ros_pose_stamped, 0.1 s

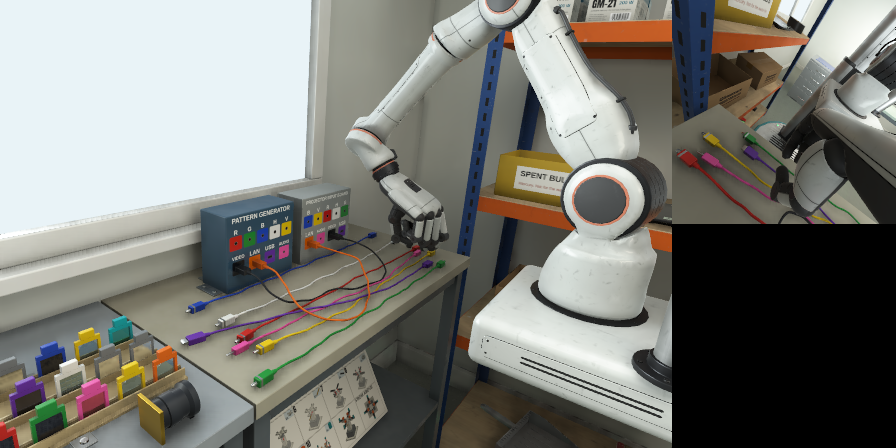R 443 -144 59, 1 -8 -100, -99 -11 0, 5, tips 24 47 155, 25 86 156, 9 62 105, -14 57 94, -30 55 84. Base. Camera 6 783 427, 56 -77 -30, -79 -60 6
pose: {position: {x: 0.4426, y: -0.1436, z: 0.0585}, orientation: {x: 0.743, y: -0.668, z: 0.029, w: 0.026}}
gripper: {position: 0.0049}
thumb: {thumb_x: 0.0244, thumb_y: 0.0475, thumb_z: 0.1547}
index: {index_x: 0.0253, index_y: 0.0857, index_z: 0.1565}
middle: {middle_x: 0.0091, middle_y: 0.0616, middle_z: 0.1053}
ring: {ring_x: -0.0140, ring_y: 0.0570, ring_z: 0.0936}
little: {little_x: -0.0305, little_y: 0.0554, little_z: 0.0844}
base: {forward: 0.0000, left: 0.0000, turn_left: 0.000}

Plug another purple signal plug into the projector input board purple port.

pose: {position: {x: 0.4374, y: -0.1701, z: 0.0457}, orientation: {x: 0.709, y: -0.704, z: 0.027, w: 0.027}}
thumb: {thumb_x: 0.0241, thumb_y: 0.0476, thumb_z: 0.1549}
index: {index_x: 0.0248, index_y: 0.0854, index_z: 0.1567}
middle: {middle_x: 0.0090, middle_y: 0.0616, middle_z: 0.1054}
little: {little_x: -0.0302, little_y: 0.0555, little_z: 0.0844}
base: {forward: 0.0001, left: 0.0000, turn_left: 0.000}
